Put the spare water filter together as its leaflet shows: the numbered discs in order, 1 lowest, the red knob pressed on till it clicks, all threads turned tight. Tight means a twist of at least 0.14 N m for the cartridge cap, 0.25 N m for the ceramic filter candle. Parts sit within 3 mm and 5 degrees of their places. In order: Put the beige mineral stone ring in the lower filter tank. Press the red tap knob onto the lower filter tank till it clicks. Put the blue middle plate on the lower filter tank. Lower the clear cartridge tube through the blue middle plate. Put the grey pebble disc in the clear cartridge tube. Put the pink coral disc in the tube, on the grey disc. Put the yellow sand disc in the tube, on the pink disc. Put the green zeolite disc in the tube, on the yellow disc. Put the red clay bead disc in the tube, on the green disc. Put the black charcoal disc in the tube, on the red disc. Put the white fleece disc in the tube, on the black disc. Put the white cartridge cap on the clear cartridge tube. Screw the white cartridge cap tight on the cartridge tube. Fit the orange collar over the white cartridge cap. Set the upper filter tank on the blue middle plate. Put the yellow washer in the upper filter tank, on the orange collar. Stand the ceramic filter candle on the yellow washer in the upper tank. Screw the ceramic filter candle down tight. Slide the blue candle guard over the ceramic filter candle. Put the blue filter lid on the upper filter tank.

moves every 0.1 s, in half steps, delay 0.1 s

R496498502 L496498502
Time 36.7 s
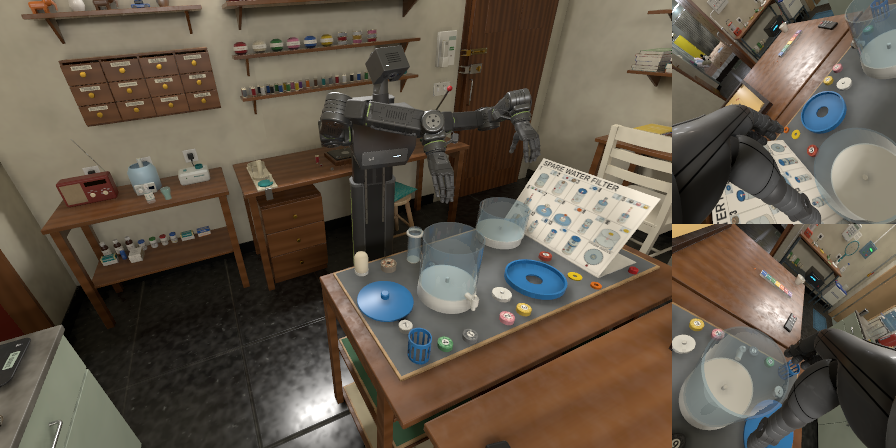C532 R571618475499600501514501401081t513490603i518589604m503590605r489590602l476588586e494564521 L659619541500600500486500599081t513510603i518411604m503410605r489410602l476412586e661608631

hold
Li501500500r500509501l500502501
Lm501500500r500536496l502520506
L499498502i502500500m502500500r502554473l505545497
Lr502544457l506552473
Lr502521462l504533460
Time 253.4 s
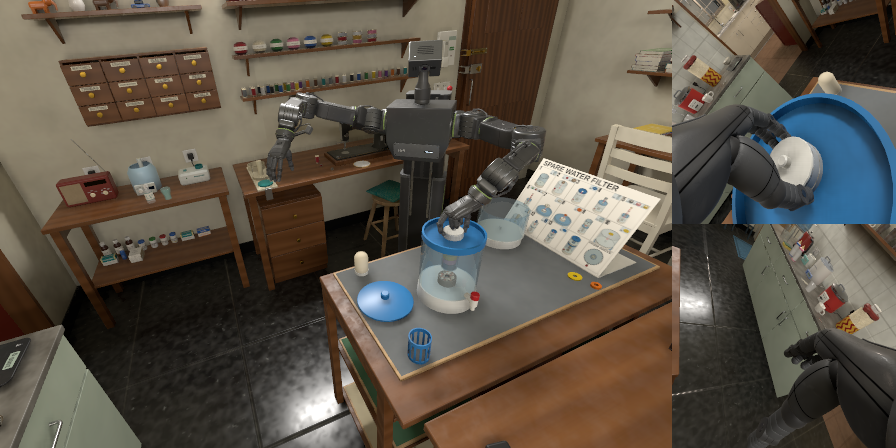C532 R446613518500600500461500408081t513490603i518589604m503590605r489590602l476588586e460577615 L576642457500600501600500502052t515494605i521430605m504430605r491464547l482465543e647597512

Lt500495500i500503500m500502500
L503500504t500501500i500500501m500499500
L503498504i500499500
L502496502t500501500i500498500m500499500
L502480502t500502500i500498500m500498500
L502460502t500504500i500496500m500496500e492478500
L501444504t499508500i499491500m501490500r500502502l500500501
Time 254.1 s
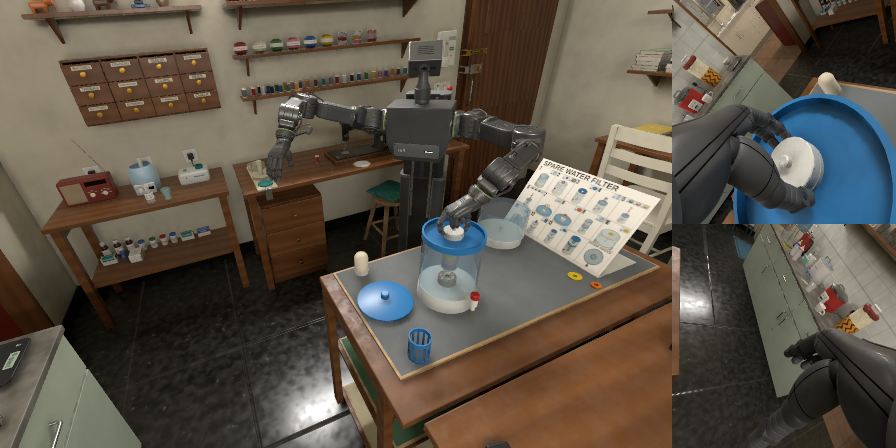C532 R446613518500600500461500408081t513490603i518589604m503590605r489590602l476588586e460577615 L576640457500600501600500502057t515496605i522427606m504427605r491464547l482465543e647596512

L501438504m501492500r500502505l500502504
L501452504t498504500i499495500m501495500r500501504l500501503
Li499499500m501499500l501501505
L502486502r500500502
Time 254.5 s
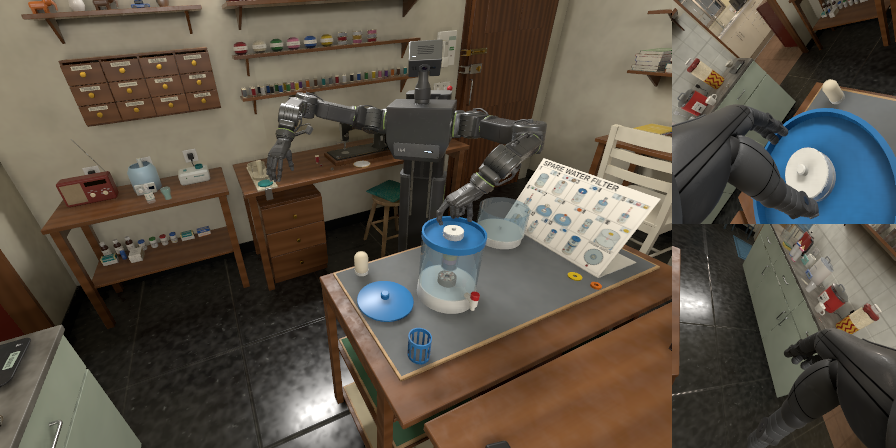C532 R446613518500600500461500408081t513490603i518589604m503590605r489590602l476588586e460577615 L576632457500600501600500502073t513504605i521418606m505418605r491466551l481467546e647592512

Ll501501503
L502498502t500499500r500500502l500500501
Ll500500501
Lr500500502
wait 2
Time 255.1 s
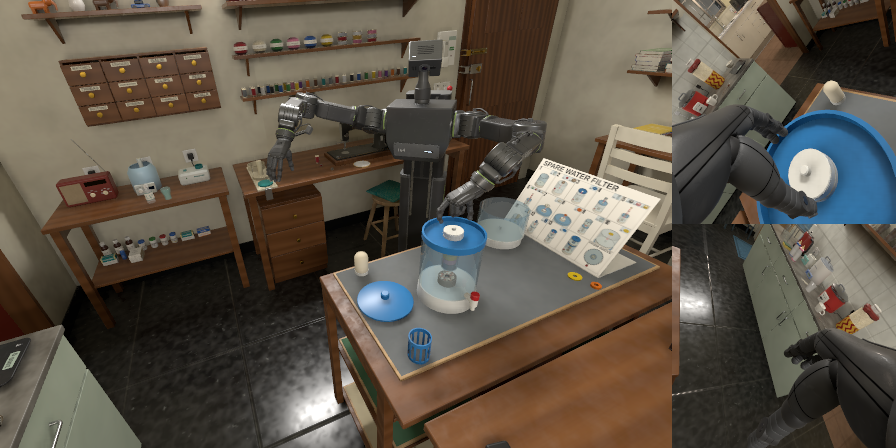C532 R446613518500600500461500408081t513490603i518589604m503590605r489590602l476588586e460577615 L576631457500600501600500502072t513503605i520418606m505418605r491466554l482467550e646591512

L501500504r500500501
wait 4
Lt500502500i498498500m500510499
Lt500504499i496496499m499527490
Lt500506499i494494499m499541472
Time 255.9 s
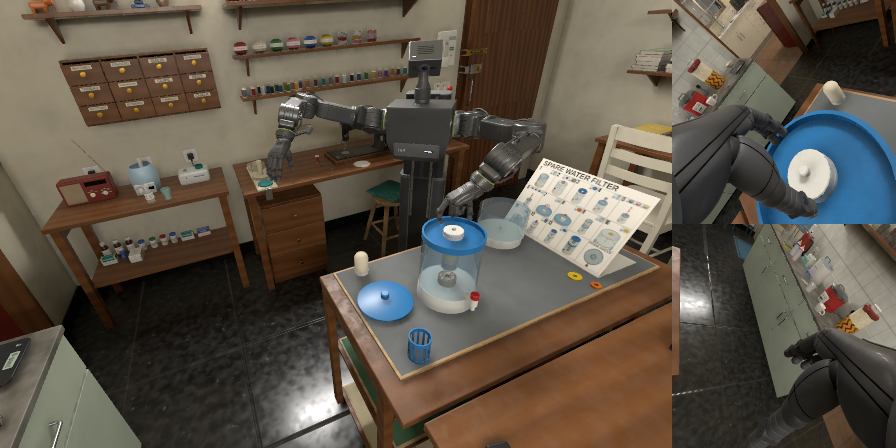C532 R446613518500600500461500408081t513490603i518589604m503590605r489590602l476588586e460577615 L576631457500600501600500502071t513504605i519417606m505424605r491466555l482467550e646591512

Lt500506499i495495499m500532464
Lm501517469
hold
hold
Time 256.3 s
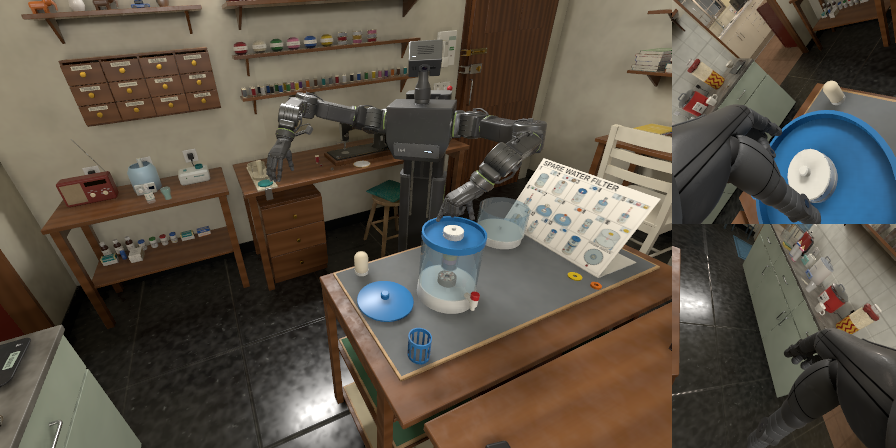C532 R446613518500600500461500408081t513490603i518589604m503590605r489590602l476588586e460577615 L576631457500600501600500502060t513510603i514412604m505462567r491466555l482467550e646591512

Li499498499m500501497
L509498502500498500500t500496501i499504501
L529498502500492500500t500492501i499510496m500500499
L558500502500484500500t500489496i500512491
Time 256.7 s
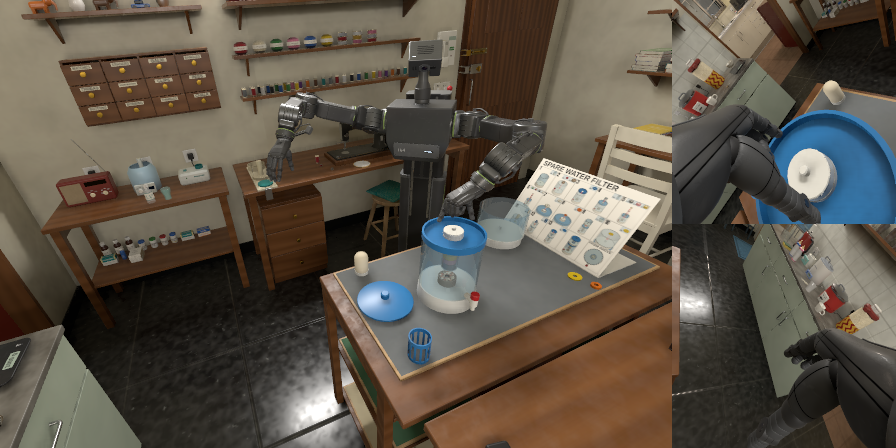C532 R446613518500600500461500408081t513490603i518589604m503590605r489590602l476588586e460577615 L577631457500600501600500502056t513508604i513416605m505464562r491466555l482467550e647591512

L594504501500474500500t500487490i500510488
L621510502500466500500t500488487i501508489e598498537
L639518502500460500500t500491490i500503494
L644526503500458500500t500496495i500503497
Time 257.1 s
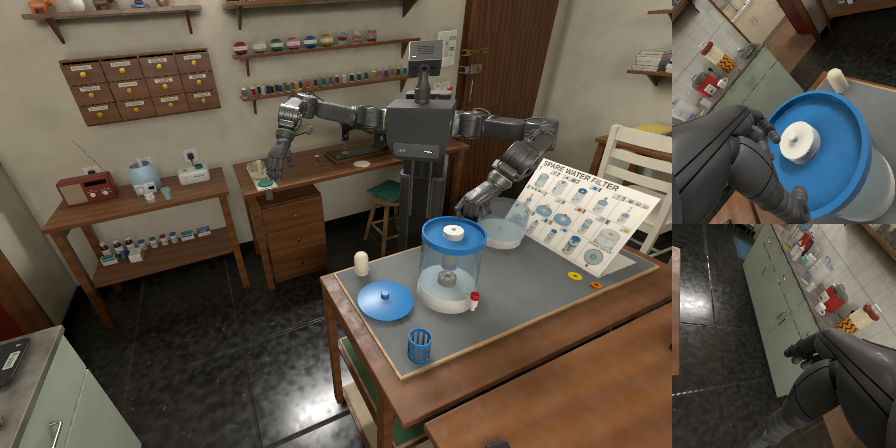C532 R446613518500600500461500408081t513490603i518589604m503590605r489590602l476588586e460577615 L591632457500600500599500517032t513492594i513431593m505463562r491466555l482467550e658592516

L644538503500458500500t499500500i500500499
L642548503500458500500t500500499i500501500
L640558504500456498500t500499499
L635564503500456498500
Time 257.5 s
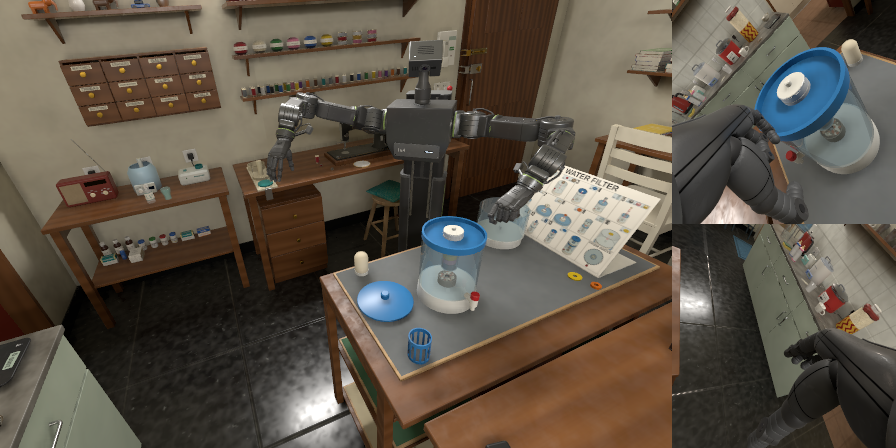C532 R446613518500600500461500408081t513490603i518589604m503590605r489590602l476588586e460577615 L614638457499600500592500539030t513490591i513432591m505463562r491466555l482467550e675594525

L631570503500456498500
L629576502500456500500
L627582502500456500500
L623586503500456500500
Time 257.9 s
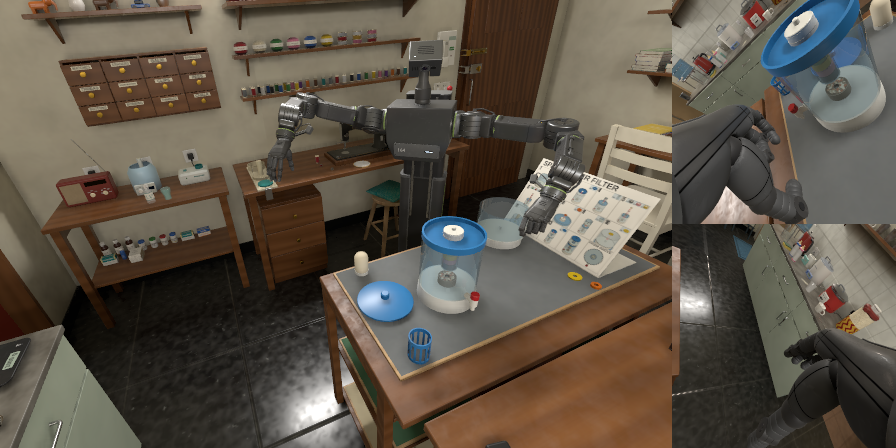C532 R446613518500600500461500408081t513490603i518589604m503590605r489590602l476588586e460577615 L635650456500600500580500561028t513489591i513432591m505463562r491466555l482467550e686599534

L621588504500456498500
L621588504500456498500
L621588504500456498500
L621590504500456498500
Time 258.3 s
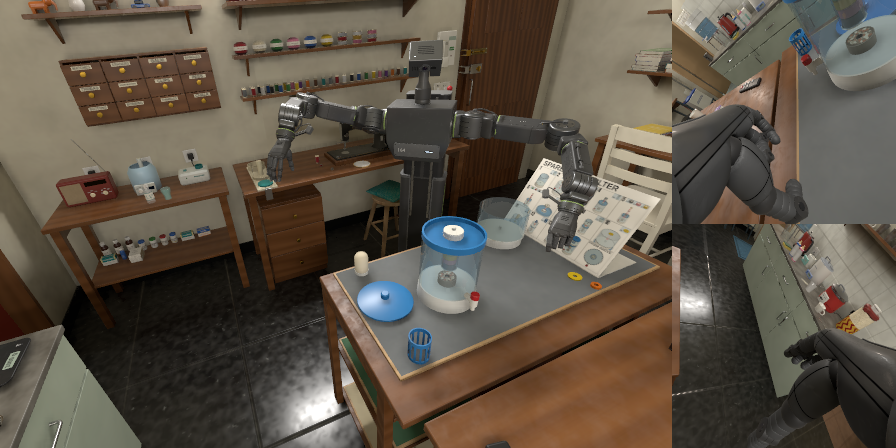C532 R446613518500600500461500408081t513490603i518589604m503590605r489590602l476588586e460577615 L654664457500600500563500578028t513489591i513432591m505463562r491466555l482467550e692602542

L621588504500456498500
L623586503500454498500
L623586503500454498500
L623582503500454498500e491514488
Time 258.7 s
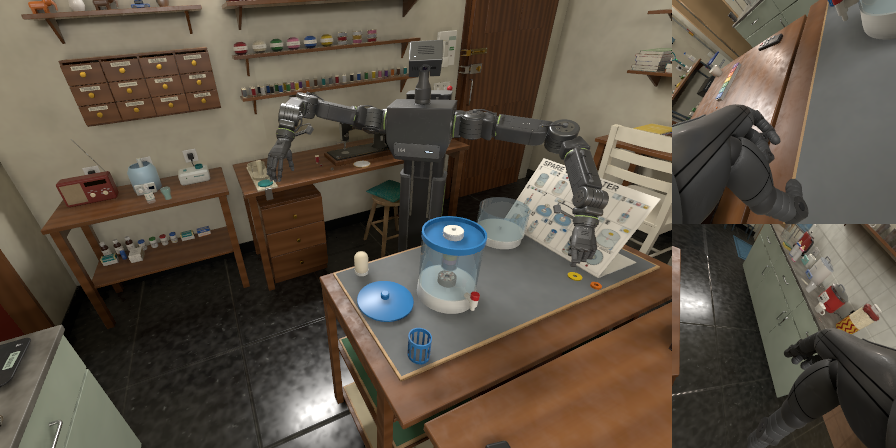C532 R446613518500600500461500408081t513490603i518589604m503590605r489590602l476588586e460577615 L674679457500600501542499591028t513489591i513432591m505463562r491466555l482467550e694605544

L623578503500456498500e483518479
L615570503498460498500
L597556503498466498500
L572540502498474498500
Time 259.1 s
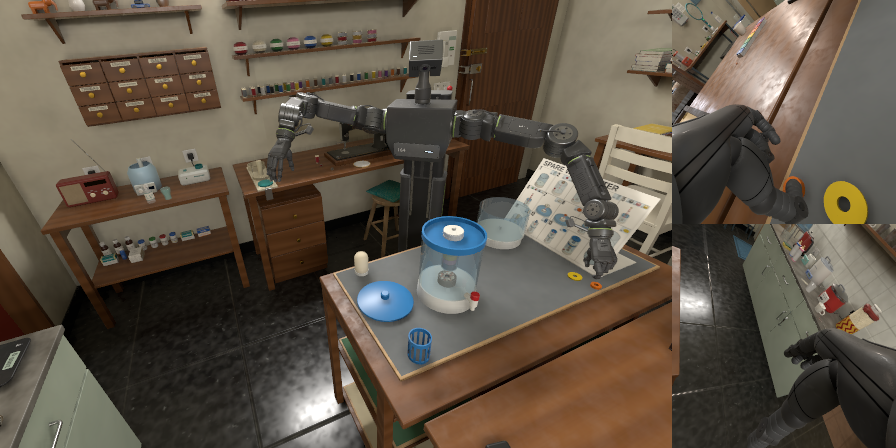C532 R446613518500600500461500408081t513490603i518589604m503590605r489590602l476588586e460577615 L693691457499600501519499598028t513489591i513432591m505463562r491466555l482467550e692607542

hold
L518508500
hold
hold
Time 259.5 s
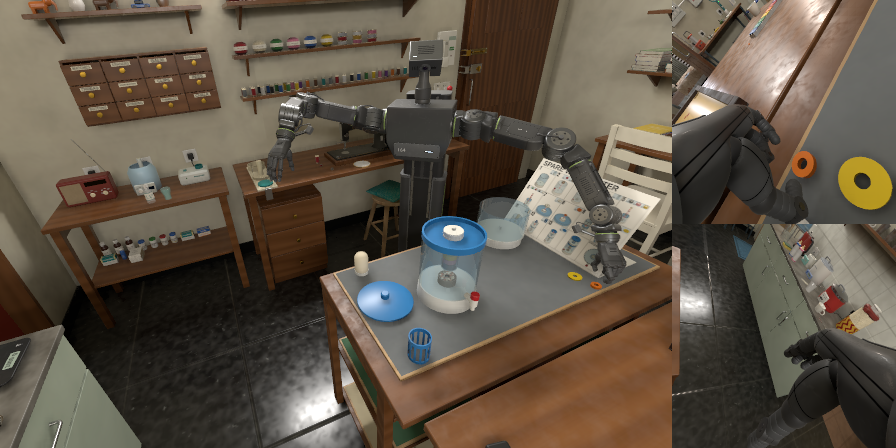C532 R446613518500600500461500408081t513490603i518589604m503590605r489590602l476588586e460577615 L700695457500600500511500599028t513489591i513432591m505463562r491466555l482467550e690610541

hold
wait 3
L496496503
hold
hold
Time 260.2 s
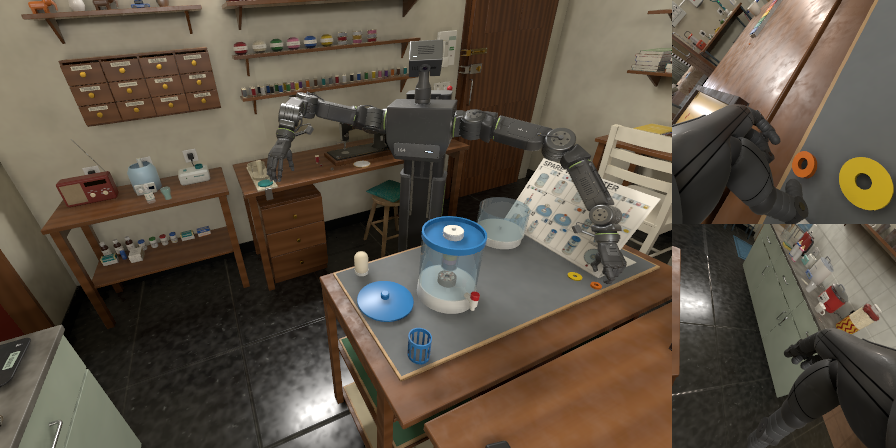C532 R446613518500600500461500408081t513490603i518589604m503590605r489590602l476588586e460577615 L699695457500600500510500599028t513489591i513432591m505463562r491466555l482467550e690611540

hold
hold
L495510495
L492524491
L492538491
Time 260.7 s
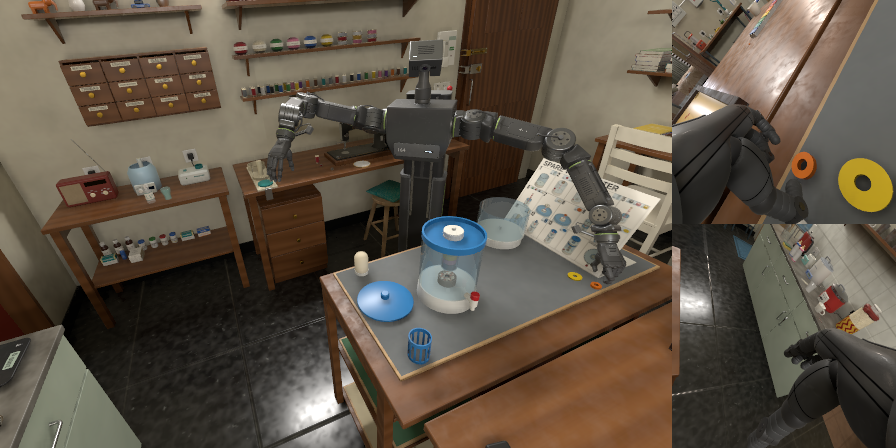C532 R446613518500600500461500408081t513490603i518589604m503590605r489590602l476588586e460577615 L699696456500600500510500599028t513489591i513432591m505463562r491466555l482467550e690611540

L495544495
L498540498
L500534502500500500500
hold
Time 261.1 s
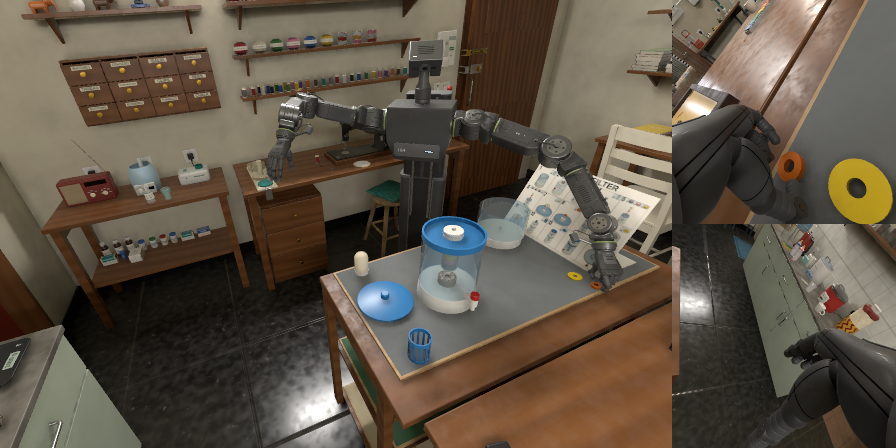C532 R446613517500600500461500408081t513490603i518589604m503590605r489590602l476588586e460577615 L698702455500600500511500599028t513489591i513432591m505463562r491466555l482467550e686616537

L498510502
hold
hold
hold
L500500502t501495500i501505500e498508502
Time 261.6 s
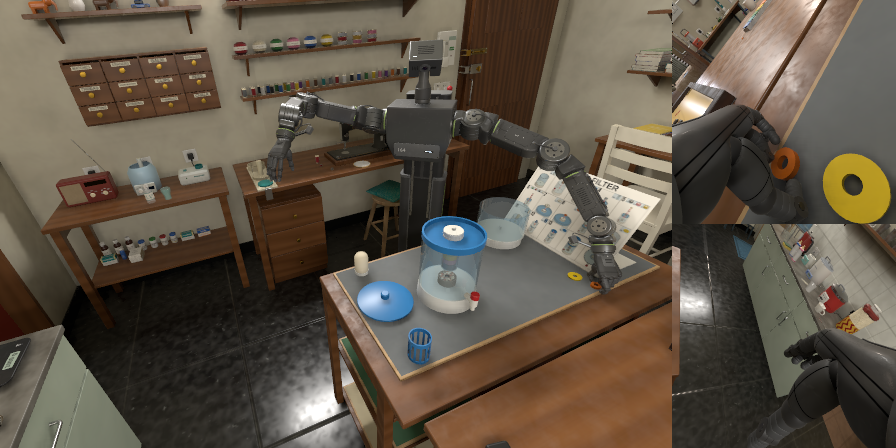C532 R446613518500600500461500408081t513490603i518589604m503590605r489590602l476588586e460577615 L698704455500600500511500599028t513489591i513432591m505463562r491466555l482467550e685618536

Le500512502
Li501505500
Lt500498500i500505500
L499500504i500505500
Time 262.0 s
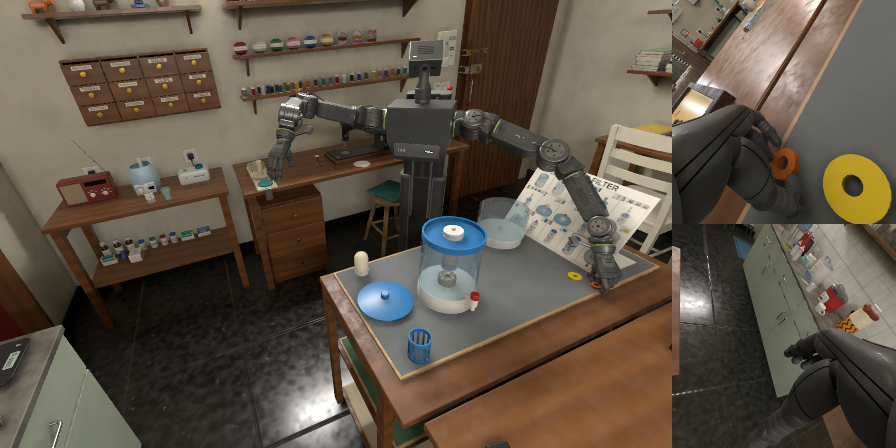C532 R446613518500600500461500408081t513490603i518589604m503590605r489590602l476588586e460577615 L698704455500600500511500599022t514484591i514436591m505463562r491466555l482467550e685619537

Lt500499500i500505500
Lt500498500i500505500
Lt500496500i500505500
Li501505501
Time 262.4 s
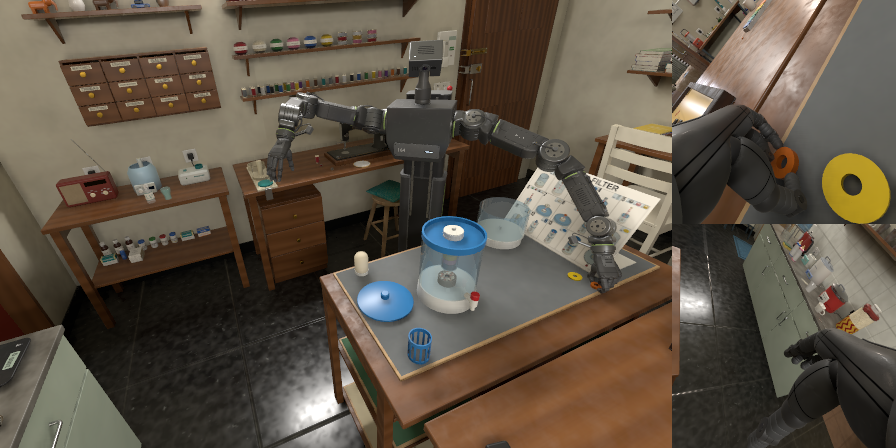C532 R446613518500600500461500408081t513490603i518589604m503590605r489590602l476588586e461577615 L698705455500600500511500599018t514483591i514442591m505463562r491466555l482467550e685619537

Lt500498500i500501500
L500500502t500499499i500502499
L500498502t501496498i501505498m500500497r500500498l501500498
L498484500t501494498i501507498
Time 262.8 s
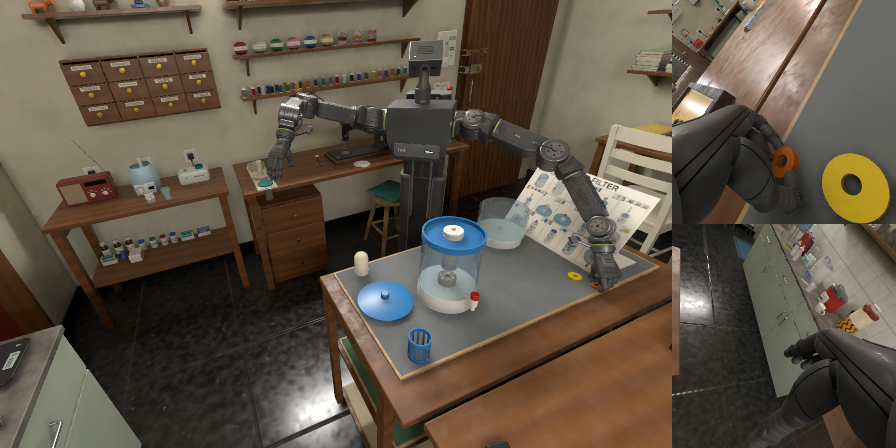C532 R446613518500600500461500408081t513490603i518589604m503590605r489590602l476588586e460577615 L698705455500600500511500599015t513481591i514443591m505463562r491466555l482467550e685619537

L492464500500502500500i501506498r500500497
L470444494500506500500t500493498i501508497m500500497l501500498
L445430491500510500500r500500498
L422418488500514500500m500500497r500500498l500500498
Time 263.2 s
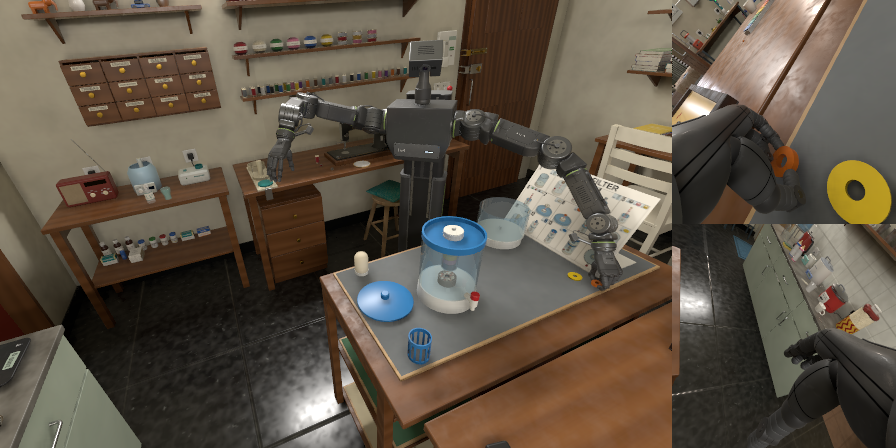C532 R446613517500600500461500408081t513490603i518589604m503590605r489590602l476588586e461577615 L697701455500600500512500599014t514480591i514444591m505463559r491466553l482467547e687616538

L403408485500516500500t500494498m500500497r500500498l500500498
L393402487500518500500
L392398490500518500500m500500498r500500498l500499498
L390398492500518500500
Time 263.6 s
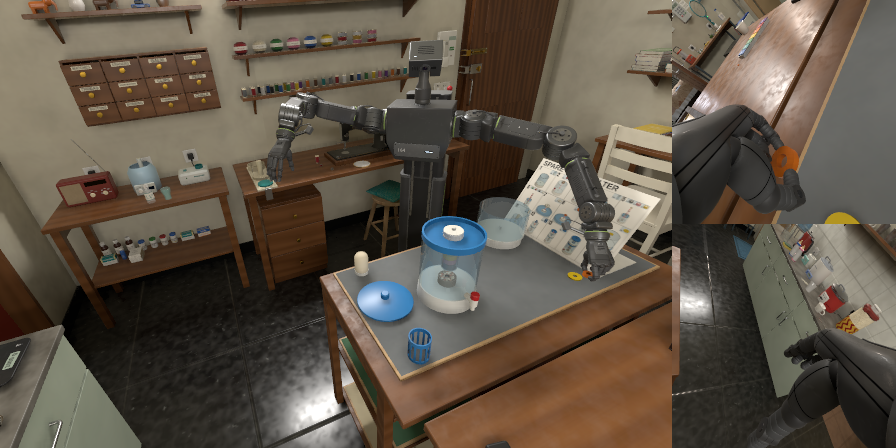C532 R446613518500600500461500408081t513490603i518589604m503590605r489590602l476588586e461577615 L683687452500600501520499598014t514480591i514444592m505463555r492466550l482467545e690608540

L389400494500518500500m500499498r500499498
L385402497500520500500
L384404500500520500500
L382404502500520500500
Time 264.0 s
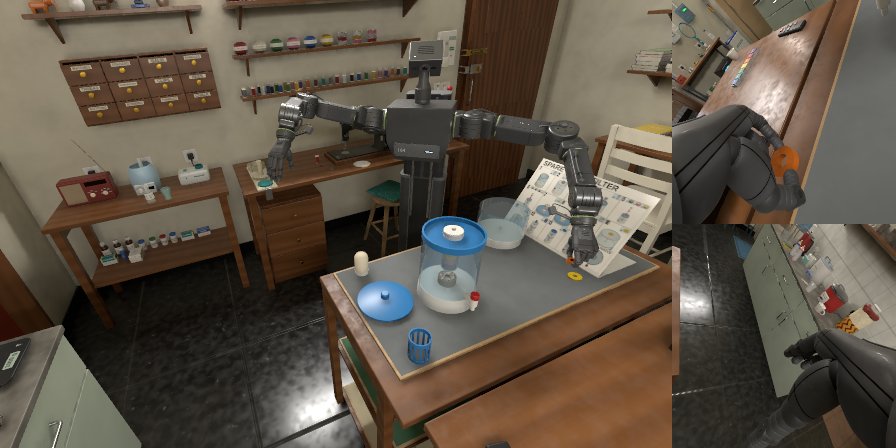C532 R446613518500600500461500408081t513490603i518589604m503590605r489590602l476588586e461577615 L665672451501600501530499596014t514480591i514444592m505462553r492466548l482466544e691604541

L382406504500520502500
L380410504500520502500
L379414507500520502500
L375416509500520500500e463476461
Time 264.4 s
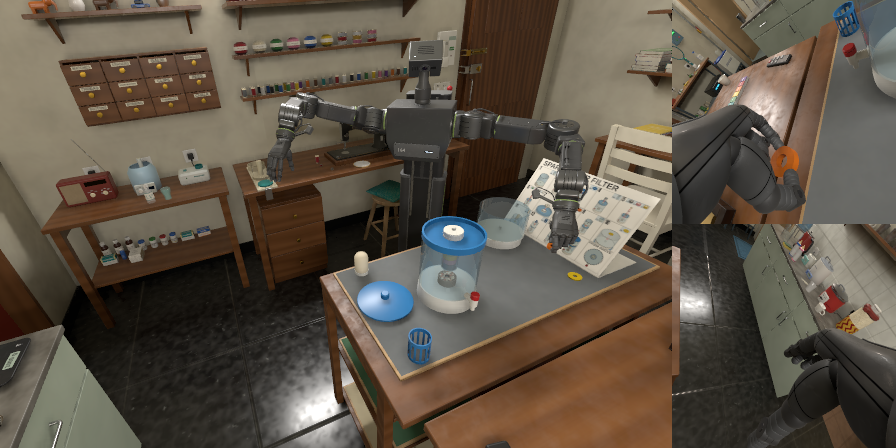C532 R446613518500600500461500408081t513490603i518589604m503590605r489590602l476588586e461577615 L647657451500600501540499592014t514480591i514444592m505462553r492466548l482466544e689602538

L371420510500520500500e459474457
L370426513500520500500e451472453
L368430513500520500500e448472454
L364436516500520500500e439474449
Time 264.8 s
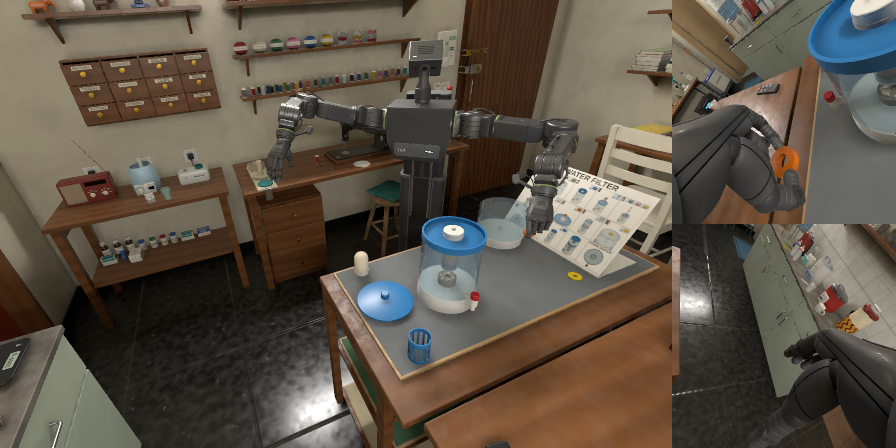C532 R446613518500600500461500408081t513490603i518589604m503590605r489590602l476588586e460577615 L626644452501600501550499587014t514480591i514444592m505462553r492466548l482466544e683598532

L362444516500520500500e433470451
L360454517500520502500
L359464517500520502500
L359478517498518502500
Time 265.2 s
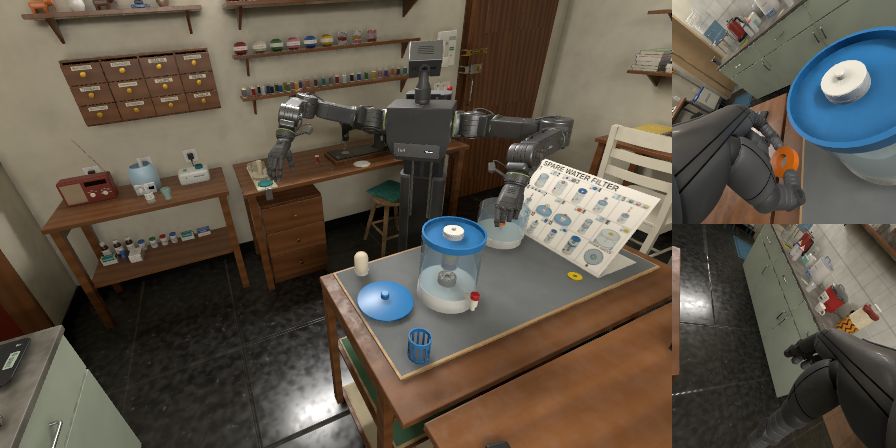C532 R446613518500600500461500408081t513490603i518589604m503590605r489590602l476588586e460577615 L605635454501600501559499581014t514480591i514444592m505462553r492466548l482466544e673593524

L362492516498518500500
L384504514498516500500
L412508510500512500500
L448508507
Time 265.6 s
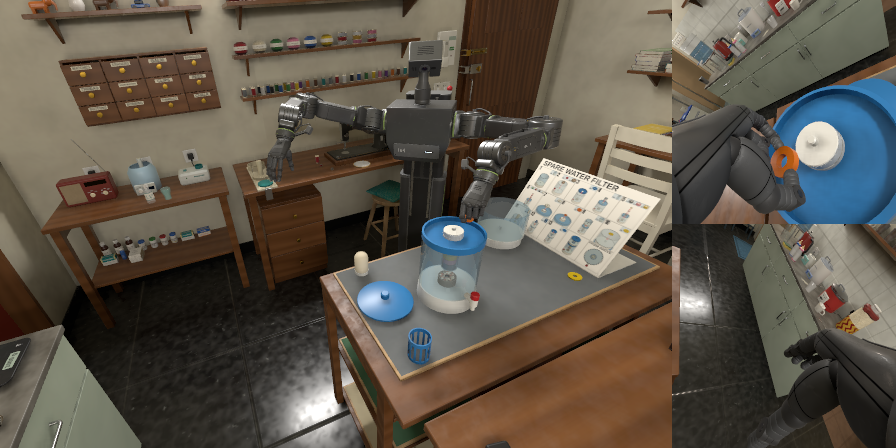C532 R446613518500600500461500408081t513490603i518589604m503590605r489590602l476588586e461577615 L583633456501600500567499575014t514480591i514444592m505462553r492466548l482466544e660591516

hold
L493502504
hold
hold
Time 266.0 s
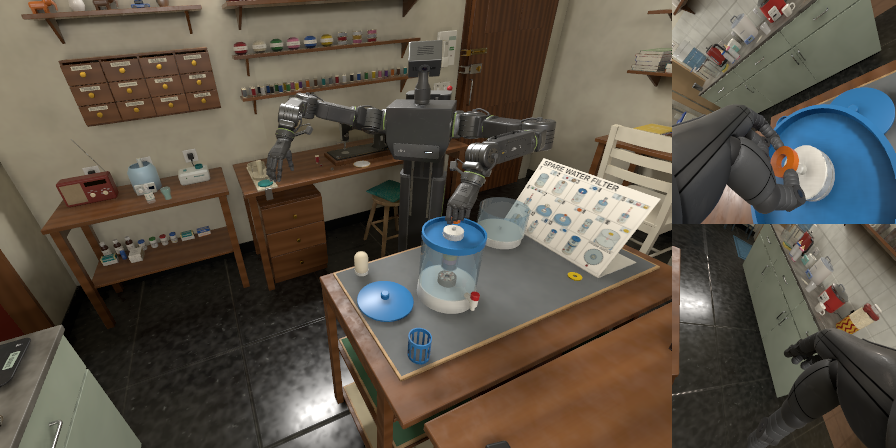C532 R446613518500600500461500408081t513490603i518589604m503590605r489590602l476588586e460577615 L576634456501600501569499573014t514480591i514444592m505462553r492466548l482466544e655592515

hold
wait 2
L504498501
hold
hold
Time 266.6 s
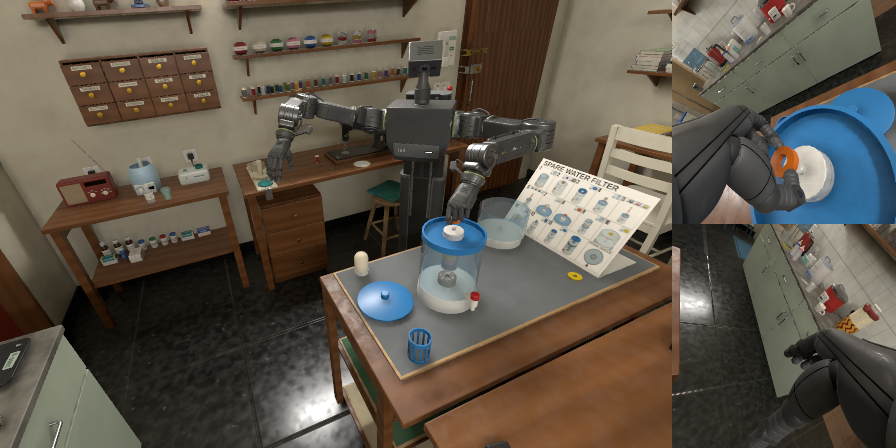C532 R446613518500600500461500408081t513490603i518589604m503590605r489590602l476588586e460577615 L576634456501600501569499573014t514480591i514444592m505462553r492466548l482466544e655592514

hold
L503512504498500502500
L503522504
L503530504498500502500e502508500
L503530504
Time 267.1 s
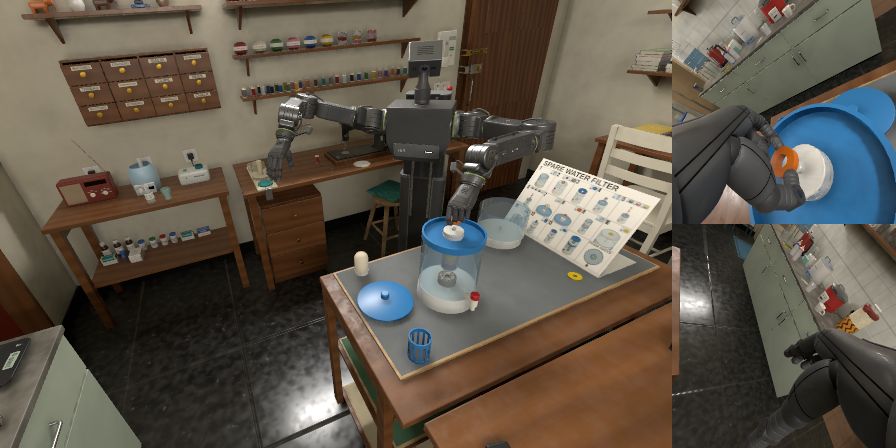C532 R446613518500600500461500408081t513490603i518589604m503590605r489590602l476588586e460577615 L576636456500600500569500572014t514480591i514444592m505462553r492466548l482466544e656593515

L500528502
L500524502
L500518502
hold
